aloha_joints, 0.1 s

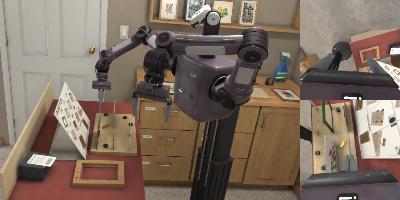R joints 7 104 -53 74 -40 49 17, 302 -620 155, 18 39 -90, 90 -43 0, 2. L joints 160 30 -136 111 -70 52 -160, 424 180 469, 0 0 -100, 70 -71 0, 110. Torso joints 873. Base. Camera 985 1108 1020, -47 -78 -41, -88 47 9
[2.799, 0.532, -2.376, 1.940, -1.219, 0.910, -2.791, 1.00, 0.122, 1.808, -0.929, 1.294, -0.701, 0.857, 0.291, 0.02, 0.873, 0.000, 0.000, 0.000]

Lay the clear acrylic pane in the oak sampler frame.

[2.800, 0.534, -2.376, 1.942, -1.219, 0.909, -2.791, 1.00, 0.287, 1.929, -1.024, 1.429, -0.706, 0.869, 0.445, 0.00, 0.873, 0.000, 0.000, 0.000]
